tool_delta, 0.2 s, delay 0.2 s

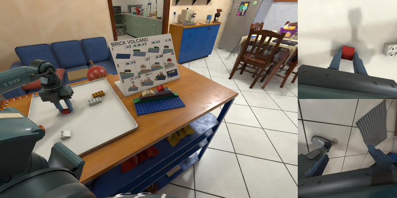R 281 811 -277, -22 90 -38, 21 -33 -92, 110. L -399 408 430, 0 100 -1, 98 1 21, 31. Base. Head 30 39. Camera 1292, 0 63 78, 100 0 0

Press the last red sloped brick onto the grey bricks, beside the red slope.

L501514435500500508493 B500500500
